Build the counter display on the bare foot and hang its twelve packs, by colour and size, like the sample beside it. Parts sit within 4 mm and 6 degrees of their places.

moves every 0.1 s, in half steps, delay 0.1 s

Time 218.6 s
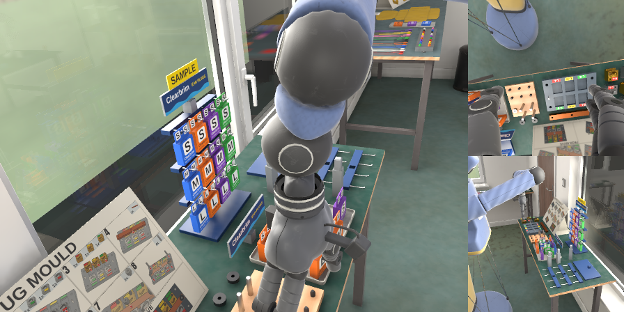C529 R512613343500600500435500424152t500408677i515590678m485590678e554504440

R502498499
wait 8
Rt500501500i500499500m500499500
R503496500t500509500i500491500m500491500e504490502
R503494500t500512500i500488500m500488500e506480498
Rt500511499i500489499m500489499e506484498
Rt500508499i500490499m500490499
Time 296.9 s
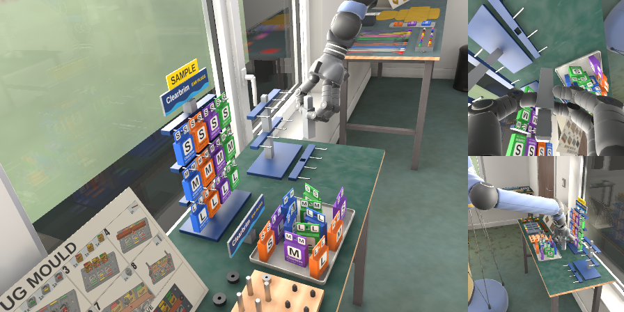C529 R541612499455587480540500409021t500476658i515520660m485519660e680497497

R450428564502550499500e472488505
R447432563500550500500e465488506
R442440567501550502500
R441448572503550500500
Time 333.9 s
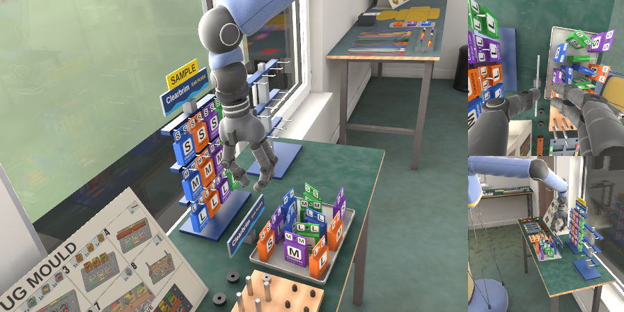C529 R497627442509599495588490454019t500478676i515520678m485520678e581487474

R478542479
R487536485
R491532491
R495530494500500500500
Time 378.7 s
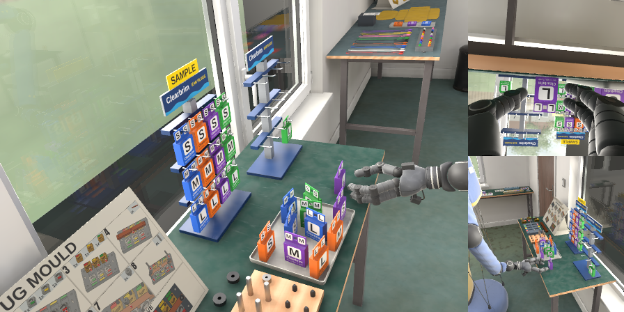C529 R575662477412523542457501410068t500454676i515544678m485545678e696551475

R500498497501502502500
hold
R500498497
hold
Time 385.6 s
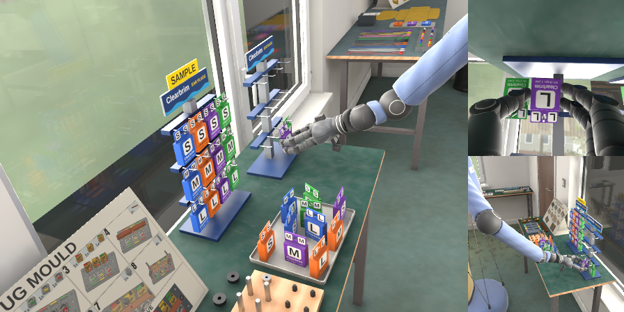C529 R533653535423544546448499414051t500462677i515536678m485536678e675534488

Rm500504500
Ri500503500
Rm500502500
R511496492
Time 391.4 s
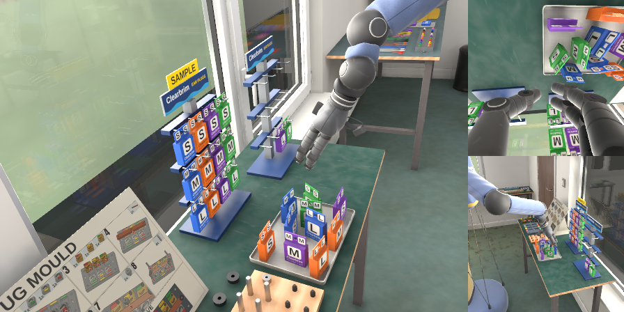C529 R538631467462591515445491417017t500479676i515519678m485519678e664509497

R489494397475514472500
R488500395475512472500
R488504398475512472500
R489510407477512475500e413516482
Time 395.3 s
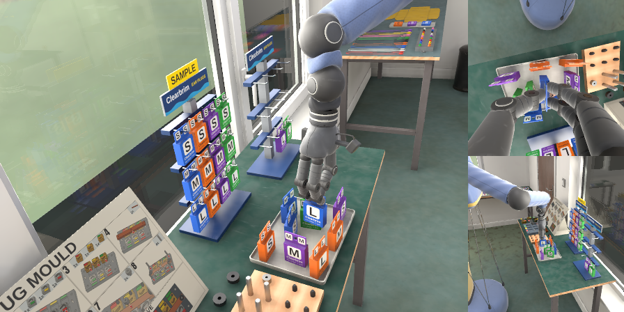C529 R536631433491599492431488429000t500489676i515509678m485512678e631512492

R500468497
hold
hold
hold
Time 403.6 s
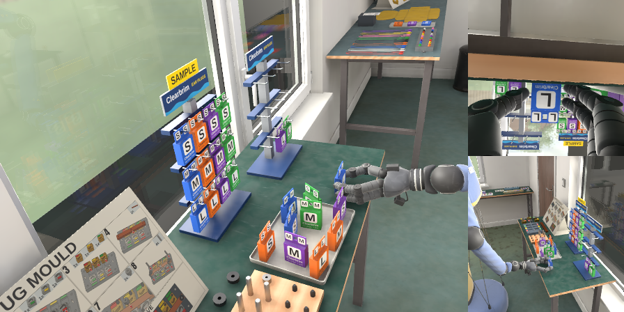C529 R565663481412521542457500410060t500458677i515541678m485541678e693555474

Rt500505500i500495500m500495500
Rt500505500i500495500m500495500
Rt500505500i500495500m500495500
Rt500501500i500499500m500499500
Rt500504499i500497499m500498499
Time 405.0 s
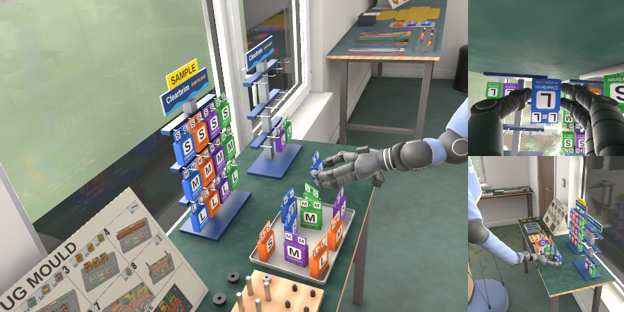C529 R548656491417537541456501410049t500464676i515535678m485535678e688543482

R418474547487502472500e452456530
R430478540491500477500e455464523
R446482531492500481500e457478516
R473488517e474488509
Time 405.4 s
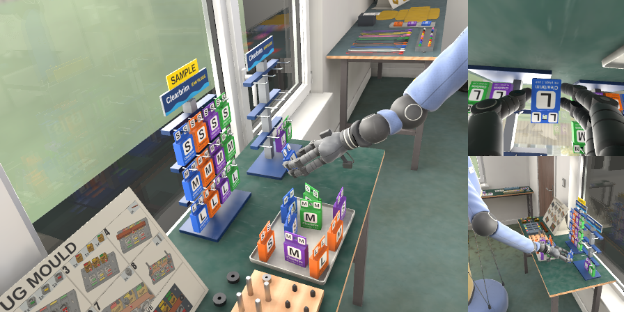C529 R531652501425554539455501411049t500464676i515535678m485535678e679534487

R492492503
R502496496499500498500
R500496497
hold
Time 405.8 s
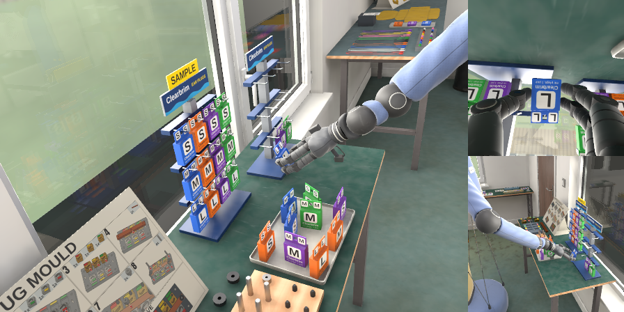C529 R527651504428559537454501411049t500464676i515535678m485535678e676532489

hold
hold
R485498503504498512500
R473498510508494524500
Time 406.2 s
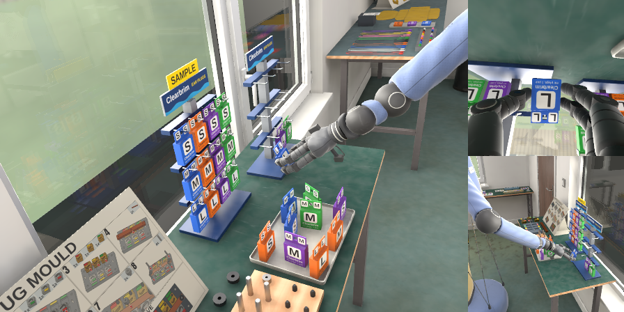C529 R527651504428558537455501411049t500464676i515535678m485535678e676532489

R473502510509496526500
R477504509509498523500
R480508510511500522500
R480508507511500519500
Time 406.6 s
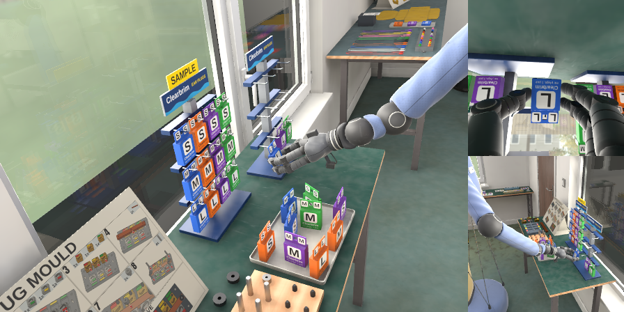C529 R521652507418543538457498410049t500464676i515535678m485535678e673540486

R482504506509500516500
R482502506508500514500
R484500509507502513500e469530485
R483500507508502511500
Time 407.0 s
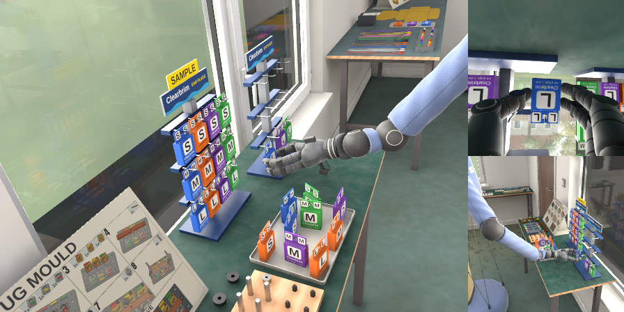C529 R516654509414531540458499409049t500464676i515535678m485535678e668548482

R490498503
hold
hold
hold
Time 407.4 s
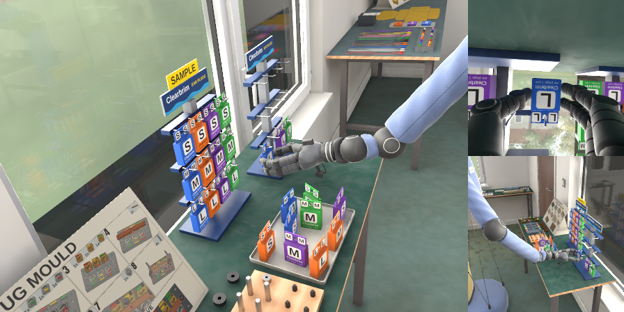C529 R514654510413526541457499410049t500464676i515535678m485535678e664551480

hold
hold
hold
R499500498501500504500
R499502498502498506500
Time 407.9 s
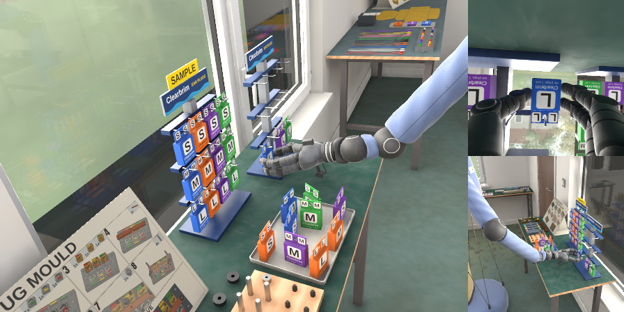C529 R514654510413526541457499410049t500464676i515535678m485535678e664551480

hold
Rt500506499i500495499m500495499
Rt500502500i500498500m500498500
Rt500499500i500501500m500501500
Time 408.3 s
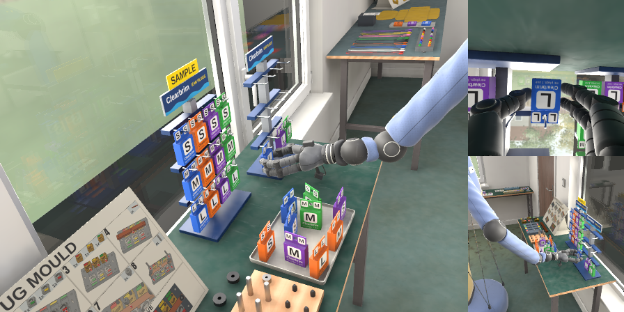C529 R514655510412524541458499409049t500464677i515535678m485535678e664553479

Rt500498500i500502500m500502500
Rt500497500i500504500m500504500
Rt500496500i500504500m500504500
Ri500504500
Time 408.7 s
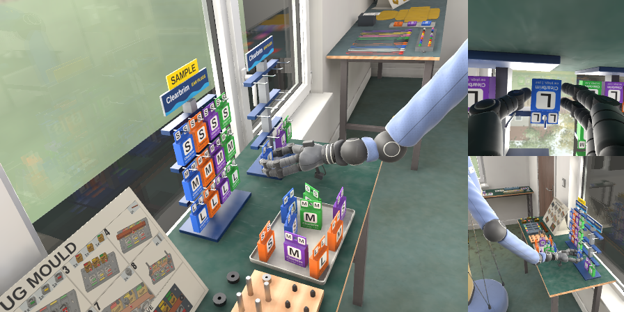C529 R514655510412524541458499409055t500461677i515538678m485538678e664553479

Ri500502500
R505496496t500504500i500496500m500496500
R530496483t500503500i500497500m500498500
R556494465500500497500t500503500i500497500m500497500
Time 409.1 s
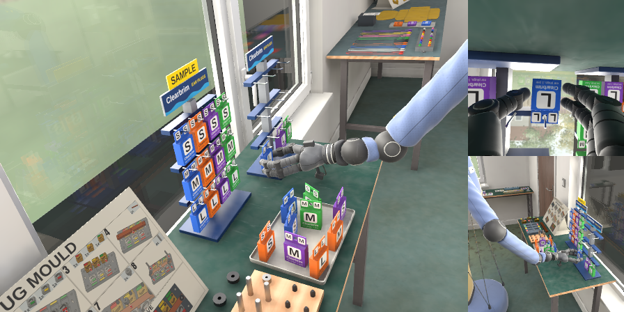C529 R515655510412524541458499409056t500460677i515539678m485539678e664553479

R556476445491498484500t500510500i500490500m500490500
R539458427483496470500t500512500i500487500m500488500e555416542
R521448426479496461500t500513500i500487500m500488500
R509452427477494458500t500511500i500488500m500488500
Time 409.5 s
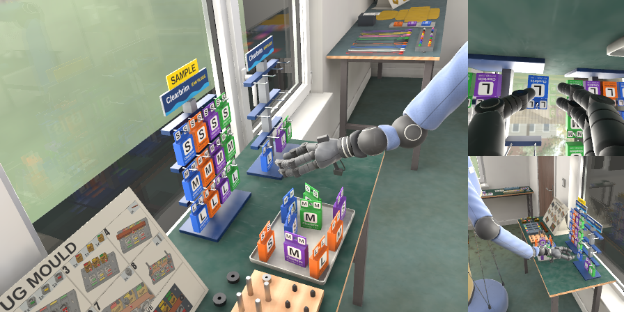C529 R526650497416540537459498409036t500470677i515528678m485529678e675543484

R506454429477492458500t500504499i500497499m500497499
R506458434478494459500t500504500i500496500m500495500
R508460435479494461500t500503499i500497499m500498499
R506464434478494459500t500502500i500497500m500498500e459448522
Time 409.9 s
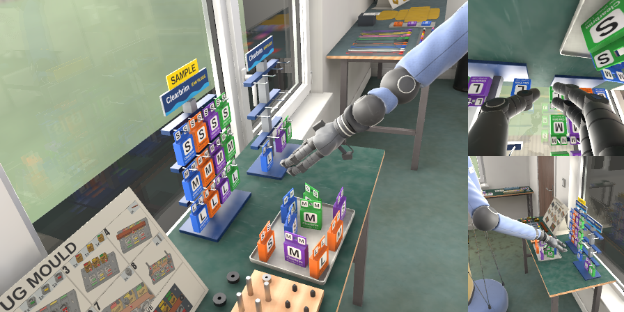C529 R528642483431567526461496408021t500478677i515521678m485521678e679527490

R505466432478494459500t500502500m500499500e438454520
R504468430477496458500t500500501m500501500
R508472425476496456500m500499500
R507472418475494452500t500499500
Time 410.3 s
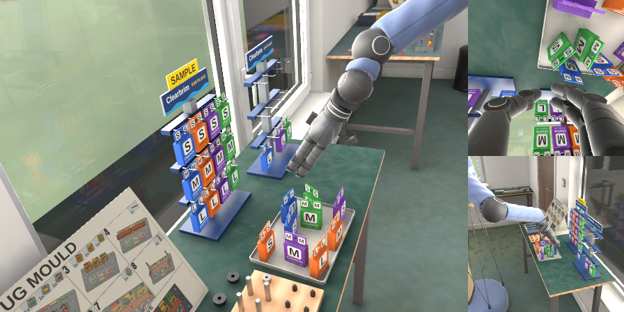C529 R530636468452587512462492408017t500480677i515519678m485520678e669518494

R508478413474494447500
R507484411473494446500e352482493
R505498422478496452500
R504520450486498471500
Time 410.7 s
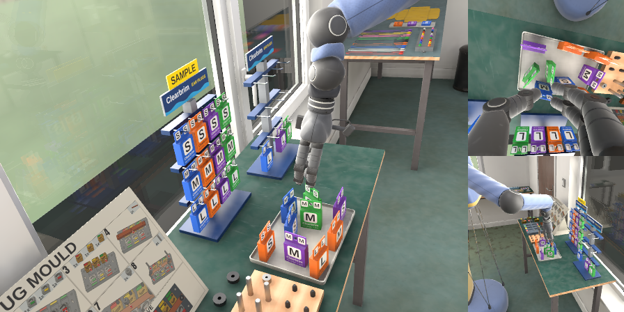C529 R533633449485599493463488408017t500479677i515519678m485519678e644514494

R502530476494500485500
R503516493
hold
hold
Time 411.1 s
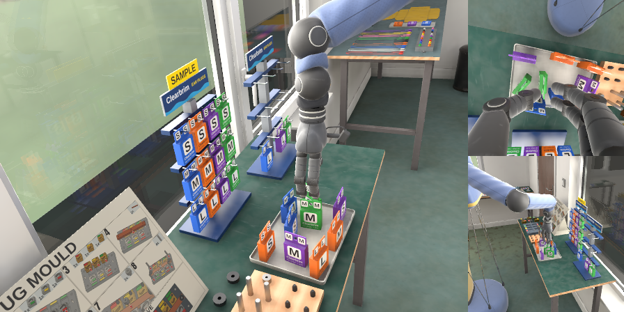C529 R534637445495599489462488408017t500479677i515519678m485519678e633516492

hold
R499498496
hold
hold
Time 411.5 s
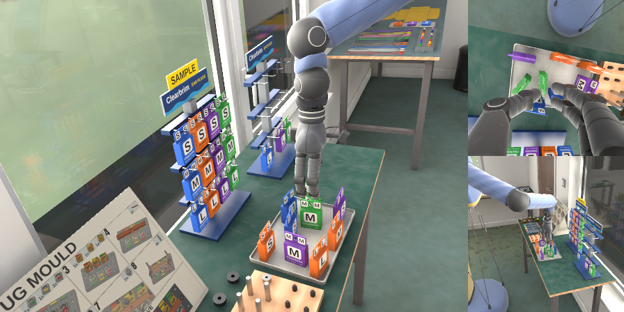C529 R534638445495599489462488408017t500479677i515519678m485519678e632516492

hold
R500518497
R502538499
R502542499
R500534500500500500500
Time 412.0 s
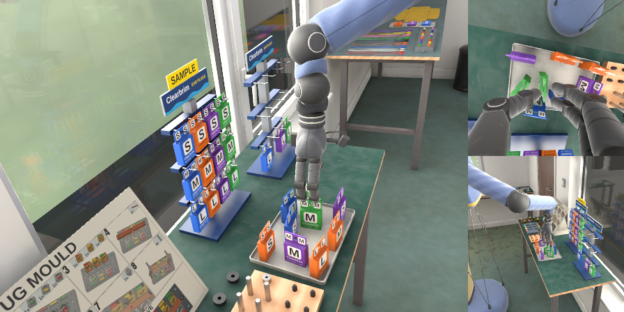C529 R534642445495599489462488408017t500479677i515519678m485519678e632519491

R500518497
hold
R500498497
R500498497t500504500i500496500m500497500
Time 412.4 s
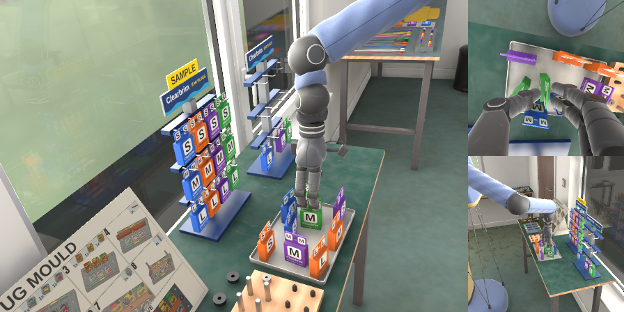C529 R534647445495599489462488408017t500479677i515519678m485519678e631521490

Rt500505500i500495500m500496500
Rt500505500i500495500
Rt500505500i500495500m500496500
Rt500505500i500495500m500496500
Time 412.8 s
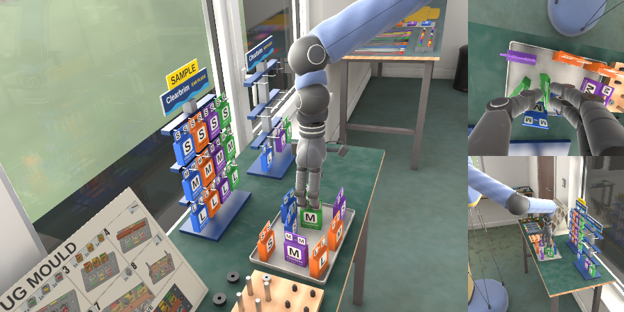C529 R534647445495599489462488408009t500484677i515515678m485516678e631522490

Rt500505500i500495500m500496501
Rt500505500i500495500m500496500
Rt500501500m500495500
Rt500502499i500498499m500499499
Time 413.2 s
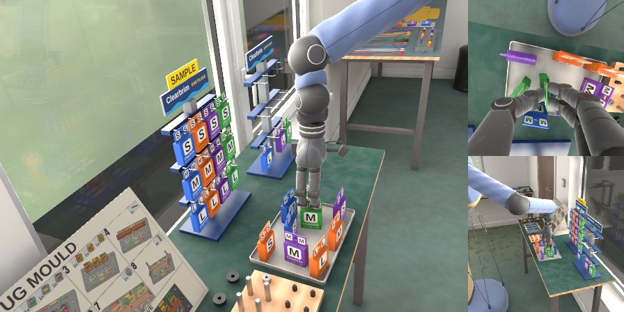C529 R534647445495599489462488408000t500488677i515510678m485513678e631522490

Rt500505497i500497498m500497498
Rt500508496i500495497m500496498
Rt500508496i500494497m500495498
R500492497
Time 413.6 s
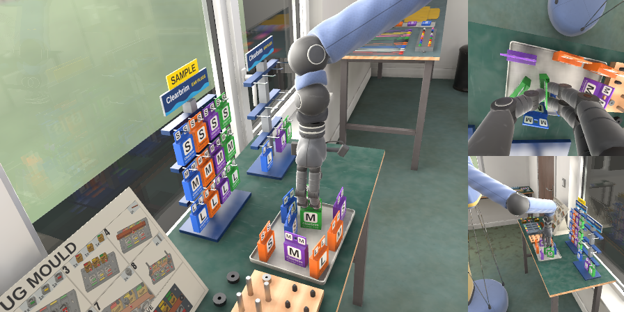C529 R534647445495599489462488408000t500489676i515509678m485512678e631522490

R500466497t500507497
R500438497e505468511
R500418497e508456514
R500412497e507458513
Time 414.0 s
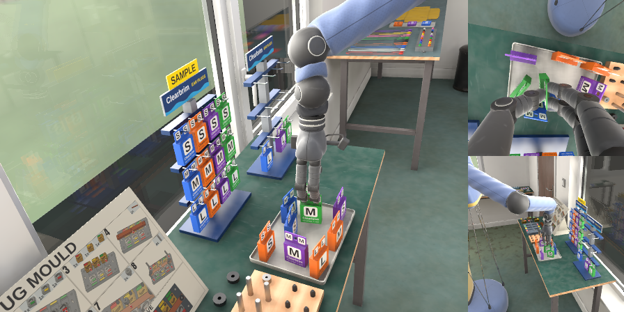C529 R534641445495599489462488408000t500490676i515509678m485512678e632518491

R500422497e504466509
R500440497e503472508
R500466497
R500488497
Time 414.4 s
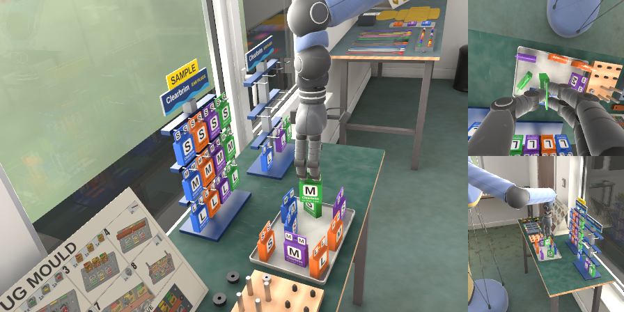C529 R534624445495599489462488408000t500490676i515509678m485512678e634510494

hold
hold
R517486520500478500500
R533474543500456500500
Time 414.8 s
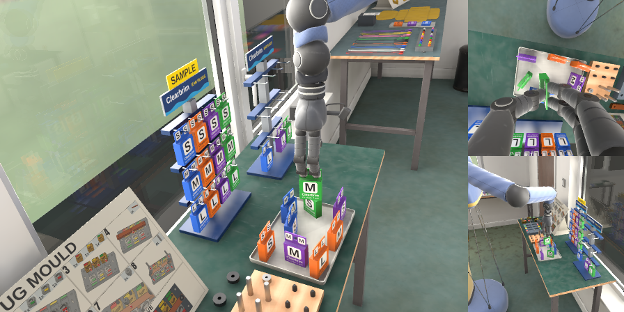C529 R534623445495599489462488408000t500490676i515509678m485512678e633509494

R544474557500446500500
R548486559500442500500
R546500560500440500500e533476508
R545512562500440500500e529482506
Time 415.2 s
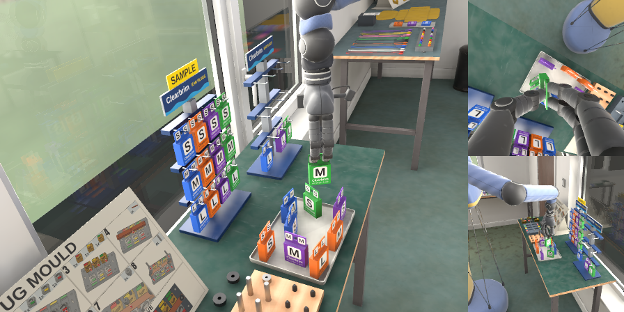C529 R543619457500599487499487401000t500490676i515509678m485512678e642503496

R542524558500438500500e522492504
R543534556500438500500e517496503
R540542552501440502500
R537550547501440502500
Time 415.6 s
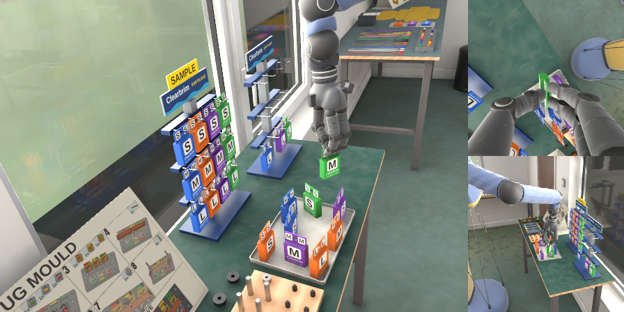C529 R553625470505599487544486411000t500490676i515509678m485512678e646500497

R533556543501440502500
R531560539503442500500
R523560528503458500500
R514558512501476502500
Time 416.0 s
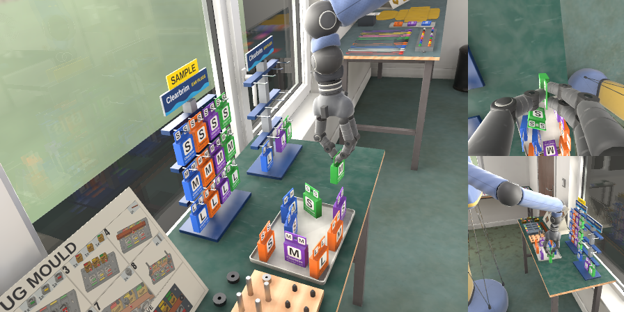C529 R560638481510599491578486439000t500490676i515509678m485512678e647503497

R507544503501490502500
R502528499e488510497
R500512497e489502498
Re494502499
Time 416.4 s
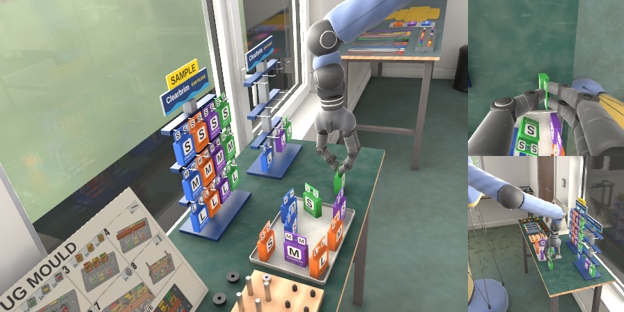C529 R562648483511599492584487448000t500490676i515509678m485512678e645507496

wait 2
Rt500505498i500496498
Rt500502500i500498500m500498500
Rt500499500i500501500m500501500
Rt500498500i500502500m500502500
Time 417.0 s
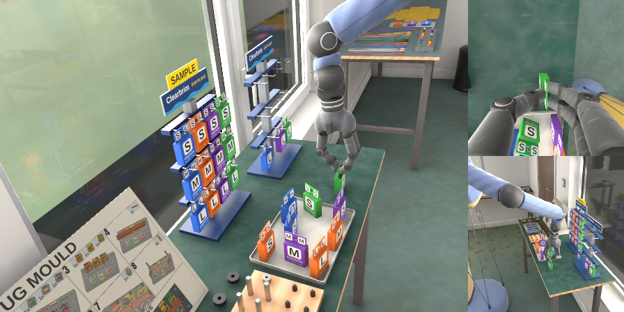C529 R562648483510599492584487448000t500489676i515510678m485512678e645506496

Rt500496500i500503500m500503500
Rt500496500i500504500m500504500
Rt500495500i500505500m500504500
Rt500496500i500504500m500502500
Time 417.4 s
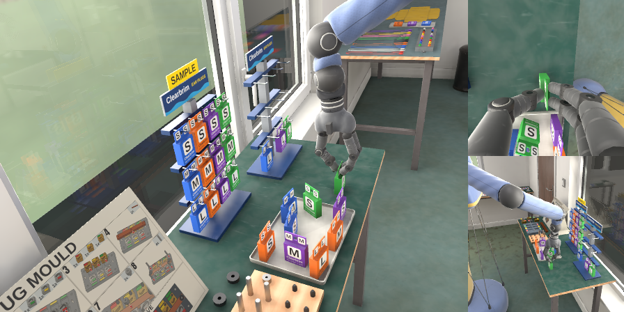C529 R562649483510599492584487448007t500485676i515513678m485516678e645506496

hold
hold
R500492497t500495500i500505500m500504500
R505470496500502503500t500487500i500513500m500512500
R509450496499508508500t500480500i500521500m500520500
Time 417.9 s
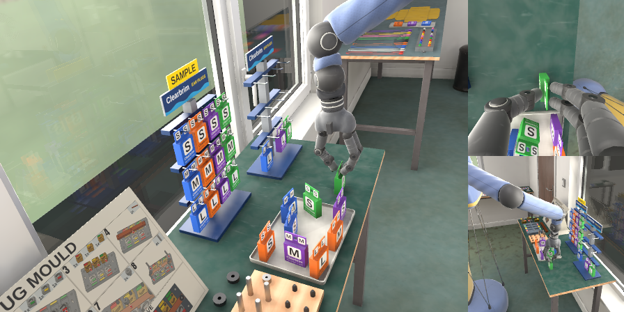C529 R562648483510599492584487448014t500481676i515517678m485518678e645506496

R520460490495520521500t500477500i500523500m500523500e590478509
R530482483493530532500i500517500m500517500
R537496483492534540500
R539500482492536543500m500504500
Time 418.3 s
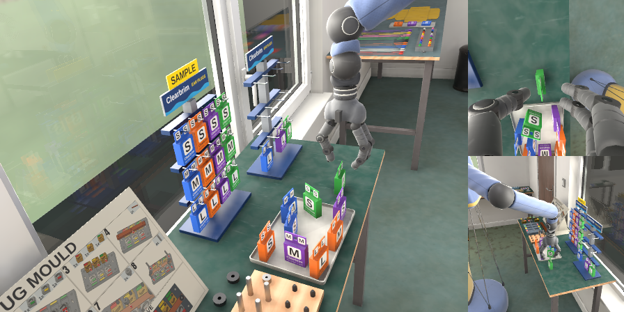C529 R566642481495599489577497437061t500457676i515541678m485540678e664502498

R538502480490538544500
R535506480491540546500
R532512482492540547500
R530518483492540547500
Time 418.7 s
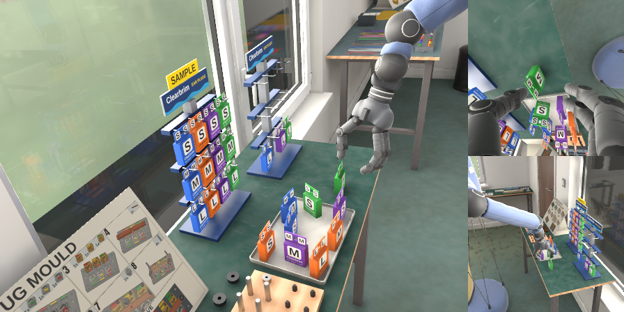C529 R572643478462592490555514418067t500454676i515544678m485544678e696504493

R528524485491540546500
R525528487491538546500
R517532490491538546500e525542480
R513534493493540545500
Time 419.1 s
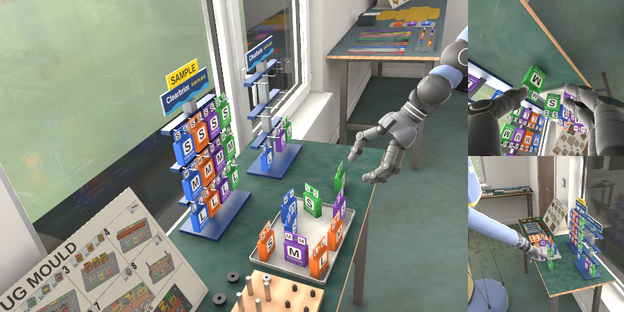C529 R577647475433575500523520405067t500454676i515544678m485544678e714508486

R504534495494540546500
R499536496494540546500
R493536497494540546500
R490538500494542546500
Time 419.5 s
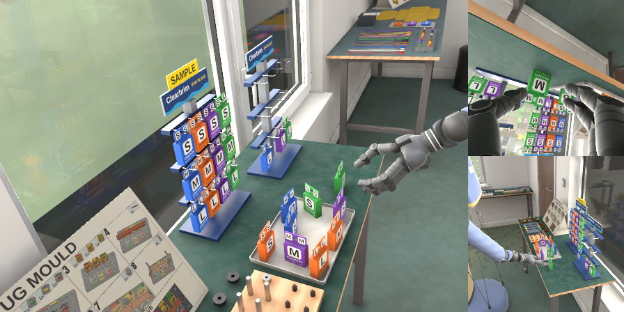C529 R577654475416551518489516402067t500454676i515544678m485544678e712524483

R487536499494540544500
R489532498495534538500e453624448
R493522497497526527500e462590458
R499510496501514514500
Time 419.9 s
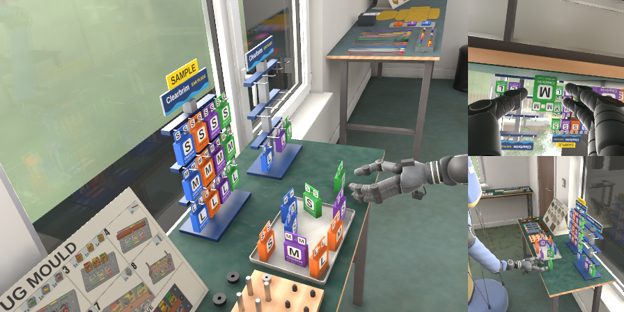C529 R575661477412526539460502408067t500454676i515544678m485544678e703550473

hold
R499498496
hold
hold
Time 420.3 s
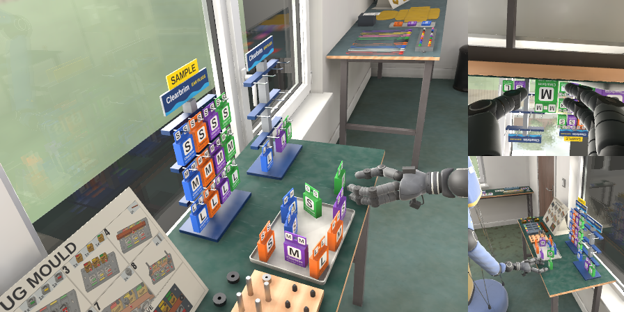C529 R575662476413521544455500411067t500454676i515544678m485544678e701556470

hold
hold
R481496508500496500500
R461496518500492500500
R455496520
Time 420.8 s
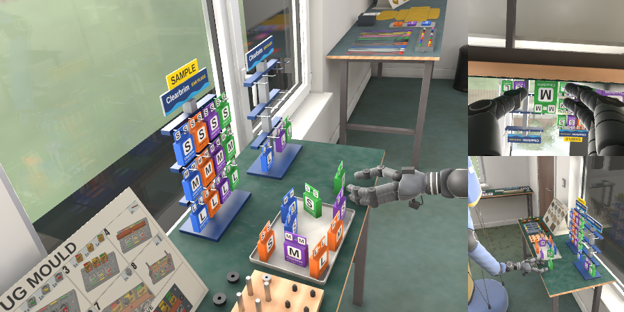C529 R573663477412520543456500410067t500454676i515544678m485544678e700556471

R463498514
R480498507
hold
R500494497
